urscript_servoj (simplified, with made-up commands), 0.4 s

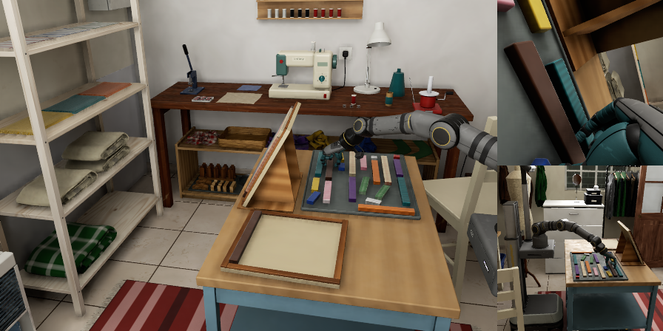R joints 37 68 -8 41 29 30 -66, 580 -424 20, 3 -41 -91, 100 1 3, 17, tips 13 19 105, 13 60 105, 6 36 62. Torso joints 468. Base. Camera 536 1145 702, 21 -89 -40, -98 -21 -3
servoj([0.6489, 1.1946, -0.1382, 0.7219, 0.5079, 0.5185, -1.1513])
rq_move(202)
set_thumb([0.013, 0.019, 0.105])
set_index([0.013, 0.060, 0.105])
set_middle([0.006, 0.036, 0.062])
set_torso([0.468])
set_base([0.000, 0.000, 0.0000])

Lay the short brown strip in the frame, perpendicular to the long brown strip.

rq_move(234)
set_thumb([0.013, 0.026, 0.105])
set_index([0.013, 0.054, 0.105])
set_base([0.000, 0.000, 0.0002])
